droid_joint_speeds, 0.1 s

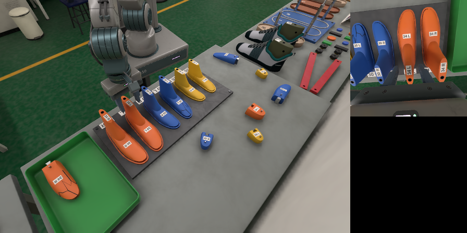R joints 42 19 10 117 -5 45 -37, 415 -234 105, -1 0 -100, 15 -99 0, 54. Torso joints 515. Base. Camera 830 -324 563, -49 33 -81, 57 82 -1

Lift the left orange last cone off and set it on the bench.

[-0.03, 0.14, -0.03, 0.02, -0.04, -0.16, 0.04, 0.50, 0.000, 0.000, 0.000, 0.00]
